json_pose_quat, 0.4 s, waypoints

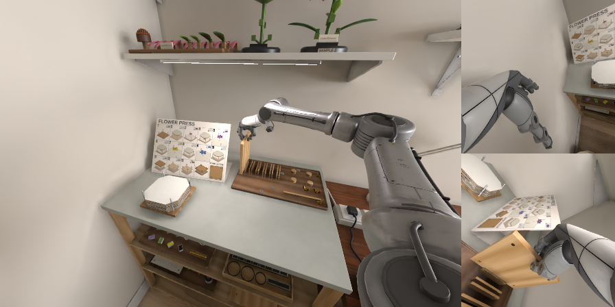R 782 -456 198, 33 -15 -93, 70 70 14, 8, tips 17 39 134, 26 63 135, 7 64 135, -11 45 63. L 604 301 379, 0 0 -100, -100 0 0, 104, tips 9 10 133, 25 -112 135, 6 -113 135, -11 -113 131. Base. Head -27 30. Camera 137 -41 557, 77 -39 -51, -45 -89 0
{"right": {"position": [0.782, -0.456, 0.198], "rotation": [0.187, 0.388, 0.903, -0.003], "gripper": 0.008, "thumb": [0.017, 0.039, 0.134], "index": [0.026, 0.063, 0.135], "middle": [0.007, 0.064, 0.135], "ring": [-0.011, 0.045, 0.063]}, "left": {"position": [0.604, 0.301, 0.379], "rotation": [0.000, 0.707, -0.707, -0.002], "gripper": 0.104, "thumb": [0.009, 0.010, 0.133], "index": [0.025, -0.112, 0.135], "middle": [0.006, -0.113, 0.135], "ring": [-0.011, -0.113, 0.131]}, "base": [0.000, 0.000, 0.000], "head": [-0.467, 0.528]}

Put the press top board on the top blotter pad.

{"right": {"position": [0.768, -0.469, 0.240], "gripper": 0.000, "thumb": [0.019, 0.067, 0.121], "index": [0.023, 0.049, 0.130], "middle": [0.006, 0.051, 0.128], "ring": [-0.011, 0.046, 0.060]}}
